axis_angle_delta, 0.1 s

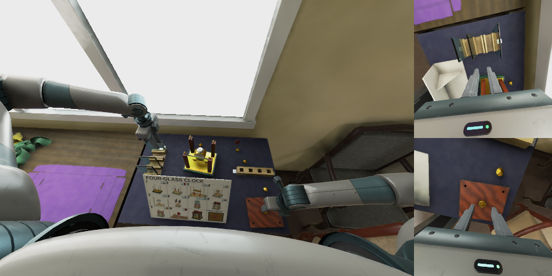R 265 -298 867, 0 0 -100, 9 -100 0, 50. L 512 294 1026, 0 -1 -100, 100 -3 0, 24. Base. Camera 128 5 1638, 58 4 -81, 7 -100 0

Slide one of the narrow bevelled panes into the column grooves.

right position: 0.0 0.0 0.0
left position: 0.8 5.5 -0.9; rotation: 0.36 0.01 0.93 1.3
base: 0.0 0.0 0.0
